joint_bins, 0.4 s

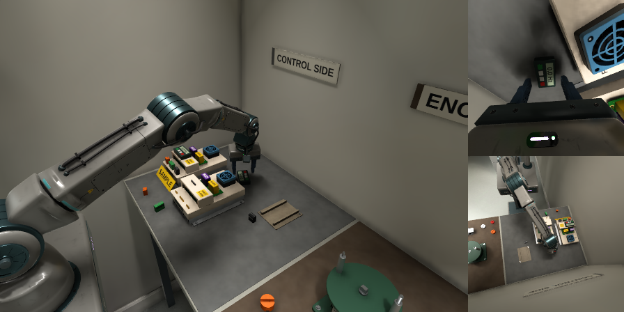R joints -8 67 22 57 -14 51 -43, 722 256 43, 8 20 -98, -92 39 0, 61. Torso joints 590. Camera 246 -512 670, 42 74 -53, 86 -50 -2

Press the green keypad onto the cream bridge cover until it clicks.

127 136 127 125 127 123 127 141 128
